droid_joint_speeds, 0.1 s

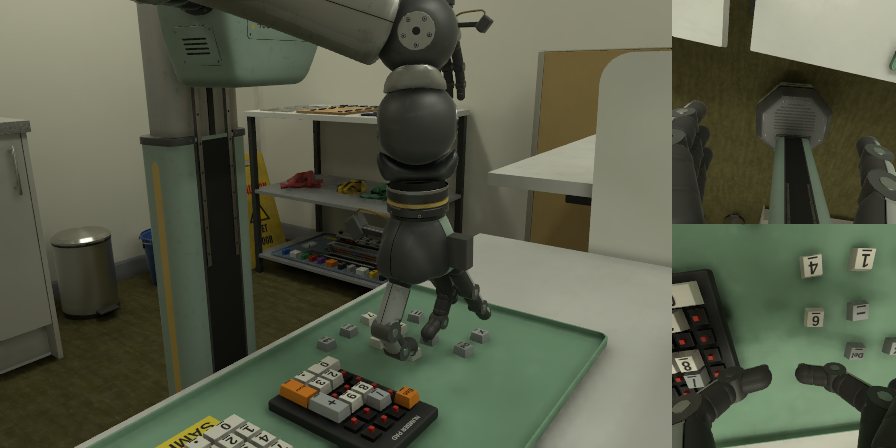R joints 84 48 -105 73 -68 4 35, 587 -385 42, 2 5 -100, 17 98 5, 18, tips 0 -19 130, 23 103 129, 0 17 131, -23 98 133. L joints 127 27 -110 128 -68 24 -81, 400 96 276, 0 0 -100, 0 -100 0, 126, tips 0 76 145, 23 -74 147, 0 -74 147, -23 -74 147. Torso joints 705. Base. Camera 799 -882 327, -51 81 -27, 85 53 -2

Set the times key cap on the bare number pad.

[0.01, -0.43, 0.01, -0.06, -0.08, -0.03, 0.48, 0.86, 0.000, 0.000, 0.000, 0.000, 0.000, 0.000, 0.000, 0.000, 0.000, 0.000, 0.000, 0.000, 0.01, 0.01, 0.01, 0.00, -0.01, 0.02, 0.00, 0.00, 0.000, 0.000, 0.000, 0.000, 0.000, 0.000, 0.000, 0.000, 0.000, 0.000, 0.000, 0.000, -0.006, 0.000, 0.000, 0.00]
